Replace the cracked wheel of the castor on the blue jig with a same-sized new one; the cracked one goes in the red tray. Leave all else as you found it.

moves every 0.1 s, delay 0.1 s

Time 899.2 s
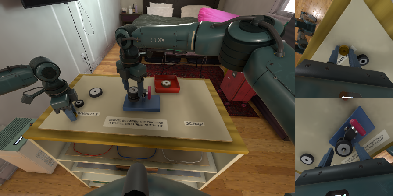C542 R481585353500600500581500442067e546523315 L420601334500600500459500591029e375545275 E496542

hold
L500500500500500500495
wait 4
R500495500
R500489500 L500498500
R500483500 L500492500
R502479499 L500483500500501500500
R513477496 L502472501500502500500
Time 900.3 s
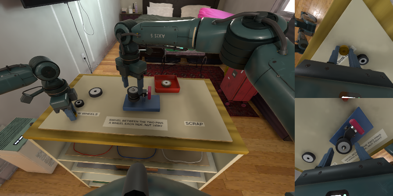C542 R482580353500600500581500442067e546520314 L420599334500600500459500591029e375544275 E496542

R527478493e530482494 L506463502500503500500
R540483490 L515458505500504500500e509481512
R549488488 L524457508500504501500
R553492486 L533463511500504501500
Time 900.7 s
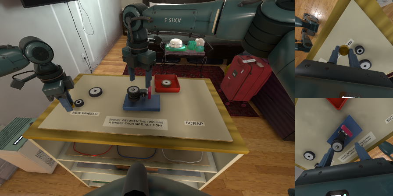C542 R494571350500600501581500442067e563513312 L424582336500600500463500593029e379536280 E496542

R552495486 L540472512500504500500
R552497486 L545481514500504500500
R553497486e549499480 L548489515500504500500
R554498486e547500477 L550495516500505500500
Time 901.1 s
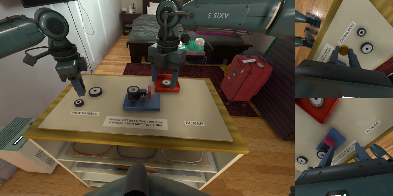C542 R517569344500600501581500442067e585512305 L442572341500600500469500595029e392531292 E496542

R552499486e544503475 L549498515501504500500
R548499487 L549500515501504499500
R544499488 L549501516500504499500
R536500490 L545502514500504500500
